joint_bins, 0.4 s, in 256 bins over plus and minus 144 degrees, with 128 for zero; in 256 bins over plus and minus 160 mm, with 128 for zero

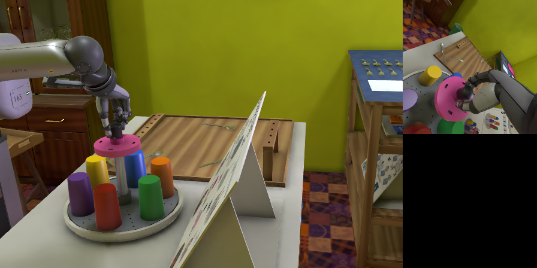R joints 121 60 62 86 -42 -76 -67, 492 -211 1005, 0 -1 -100, 9 100 -1, 34, tips 13 16 105, 20 62 105, 5 63 105, -9 33 55. Torso joints 723. Base. Camera 897 -1037 1336, -23 90 -37, 97 23 -4

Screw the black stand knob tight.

124 121 131 119 129 115 111 109 128 128 128 128 128 128 128 128 128 128 128 128 128 128 128 128
